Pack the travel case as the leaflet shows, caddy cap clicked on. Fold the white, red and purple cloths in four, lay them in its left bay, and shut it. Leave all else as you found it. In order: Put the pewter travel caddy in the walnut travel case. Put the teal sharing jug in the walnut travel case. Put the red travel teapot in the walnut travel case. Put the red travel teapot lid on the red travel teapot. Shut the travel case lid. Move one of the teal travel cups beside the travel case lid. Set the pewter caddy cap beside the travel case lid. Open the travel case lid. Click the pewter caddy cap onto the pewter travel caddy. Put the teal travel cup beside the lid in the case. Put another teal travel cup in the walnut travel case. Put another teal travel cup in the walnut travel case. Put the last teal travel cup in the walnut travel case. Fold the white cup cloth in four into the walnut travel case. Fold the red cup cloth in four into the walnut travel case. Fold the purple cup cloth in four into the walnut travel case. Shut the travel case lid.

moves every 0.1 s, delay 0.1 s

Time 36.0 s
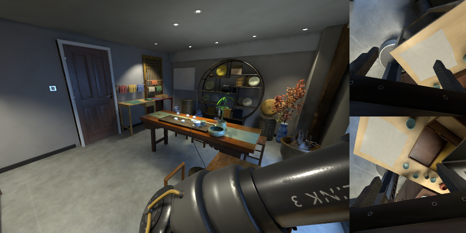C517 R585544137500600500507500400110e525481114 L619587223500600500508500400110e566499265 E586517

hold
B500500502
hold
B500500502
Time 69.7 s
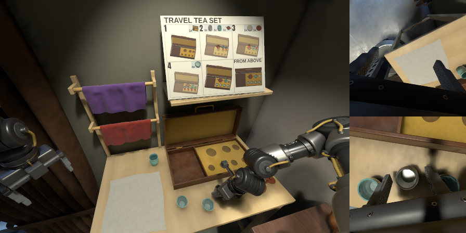C535 R552661327479593531582500558066e623566321 L398605305500600500545500589110e361514260 E486535

R500500500
hold
hold
R500500500500500500497
hold
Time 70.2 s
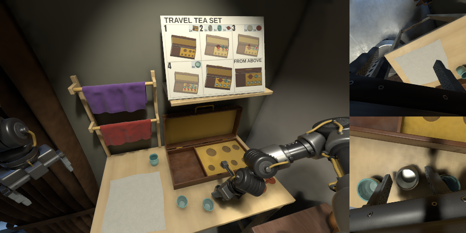C535 R552661327478593531582500558066e623566321 L398605305500600500545500589110e362514260 E486535

R500500500500500500497
hold
R500500499500500500497
hold
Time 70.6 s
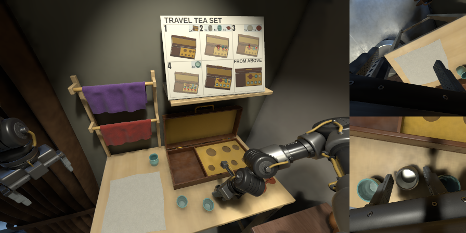C535 R552661327478593531582500558057e623566321 L398605305500600500545500589110e362514260 E486535

R500500500500500500497
hold
R500500500500500500497
hold
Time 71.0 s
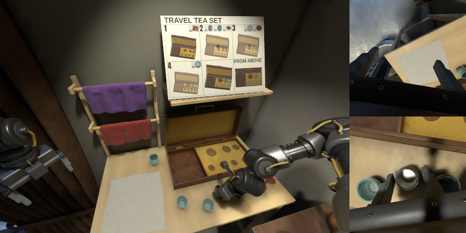C535 R552661327478593531581500558051e623566321 L398605305500600500545500589110e362514260 E486535

R500500500500500500497
hold
R500500500500500500497
hold
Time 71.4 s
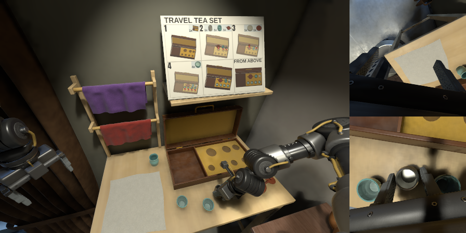C535 R552661327478593531581500558045e623566321 L398605305500600500545500589110e362514260 E486535

R500499500500500500497
hold
R500500500500500500497
hold
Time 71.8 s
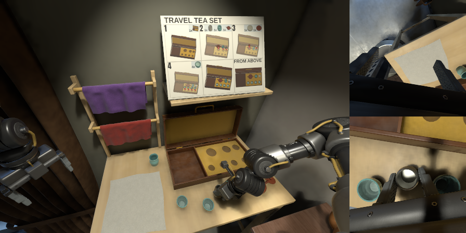C535 R552661327478593531581500558040e623566321 L398605305500600500545500589110e362514260 E486535

R500500500500500500497
hold
R500500500500500500497
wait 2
R500492501
R500483502
R499478503
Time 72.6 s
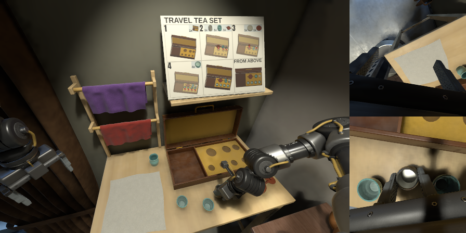C535 R552660327478593531582500558039e623566321 L398605305500600500545500589110e361514260 E486535

R500479504
R506480512
R514482521
R519483526
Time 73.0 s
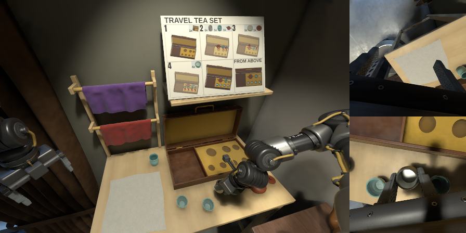C535 R553651330478593531581500558039e624559321 L398605305500600500545500589110e362514260 E486535

R520485527
R522491528e516489483
R522496528e514494485
R523500529
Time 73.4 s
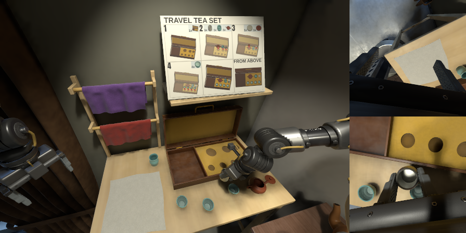C535 R560646341478593530581500558039e631554314 L398605305500600500545500589110e361514260 E486535

R524501529
R525501528
R524500528
R523500528
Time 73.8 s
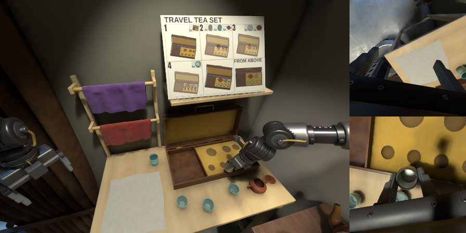C535 R570646352478593530581500558039e636553308 L398605305500600500545500589110e361514260 E486535

R523500528
R524501528
R524501528e498497502
R525500529
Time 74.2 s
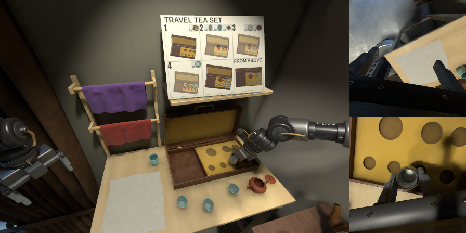C535 R580646364478593530581500558039e637554307 L398605305500600500545500589110e362514260 E486535

R524500529
R523500528
R522500527
R516502523
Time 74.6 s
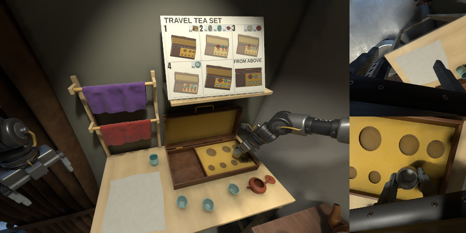C535 R590647376478593530581500558039e635554309 L398606305500600500545500589110e361514260 E486535

R510505519
R506506517
R505506517
R505505516
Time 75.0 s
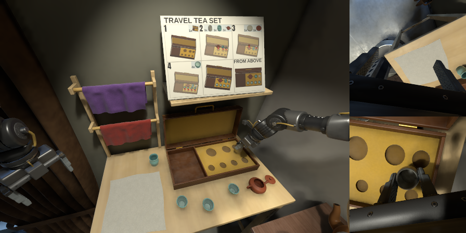C535 R595648385478593530581500558039e632555313 L398605305500600500545500589110e361514260 E486535

R505505517
R505506516
R505505515
R503503510
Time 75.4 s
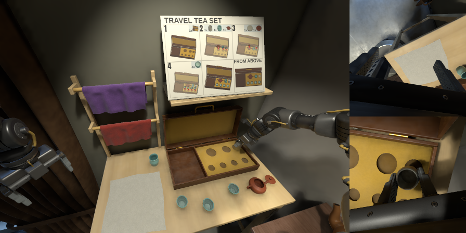C535 R597651392478593530581500558039e627556318 L398605305500600500545500589110e361514260 E486535

hold
hold
hold
R500500500
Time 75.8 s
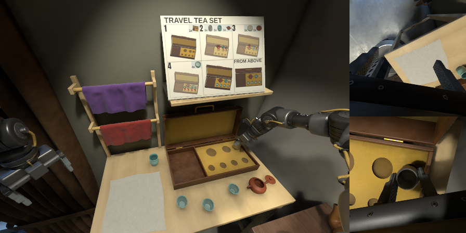C535 R598652394478593530582500558039e626557319 L398606305500600500545500589110e362514260 E486535

R500501501
R499502502
R499502502
R499503501e497498504
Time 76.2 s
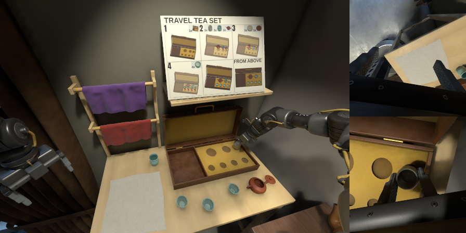C535 R598652395478593530582500558039e625558320 L398606305500600500545500589110e361514260 E486535

R500503500
R500503499
R501504499
R501504499
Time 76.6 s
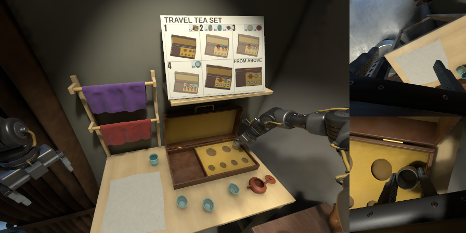C535 R597653395478593531582500558039e624557321 L398605305500600500545500589110e362514260 E486535

R500503500
R500502500
hold
hold
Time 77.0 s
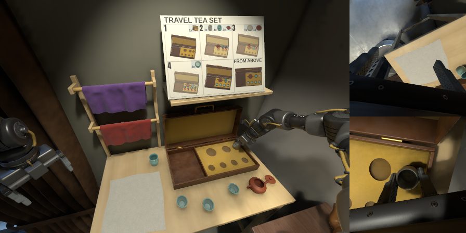C535 R597655395478593531582500558039e624558321 L398605305500600500545500589110e361514260 E486535

hold
R500500500500500500519
hold
hold
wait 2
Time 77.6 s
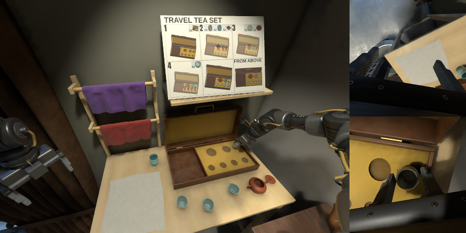C535 R598655395478593531582500558058e624558321 L398605305500600500545500589110e362514260 E486535

hold
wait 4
R503494494
R506488489
R508485487
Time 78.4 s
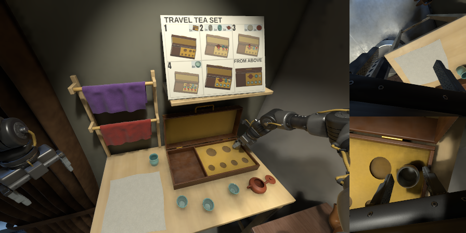C535 R598654393479593531582500558058e625558320 L398605305500600500545500589110e362514260 E486535

R508485487
R508485487
R505486487
R489489485
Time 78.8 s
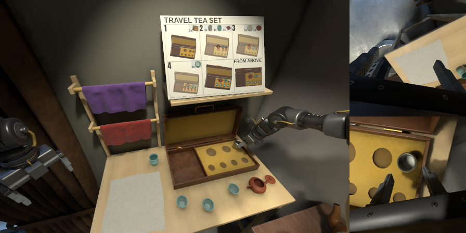C535 R601647388478593531582500558058e631554314 L398605305500600500545500589110e361514260 E486535

R475492484
R478496489
hold
hold
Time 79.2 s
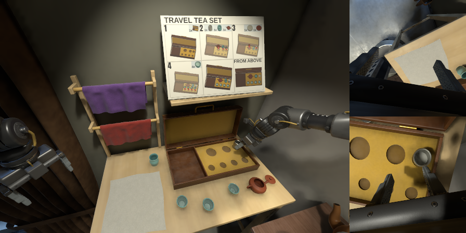C535 R595644383479593531582500558058e634553311 L398605305500600500545500589110e362514260 E486535

hold
hold
hold
R484497492500500500527
